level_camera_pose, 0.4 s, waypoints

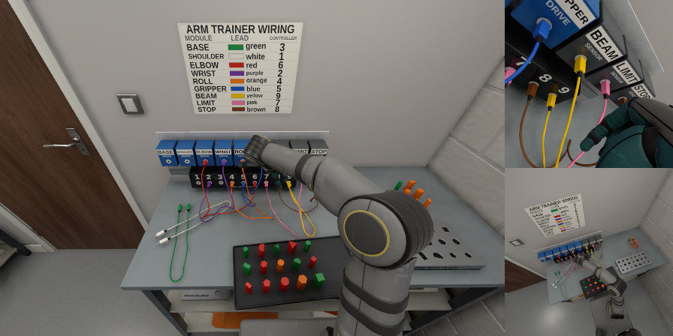R 102 470 494, 22 97 -12, 53 -1 85, 13, tips 12 21 105, 13 57 106, 5 37 62. Base. Camera 667, 0 63 77, 100 0 0
R526617374522597488553499585013t500500500i500500500m500500500 B500500500

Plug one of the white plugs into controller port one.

R525618373521597488554499584013 B494615500
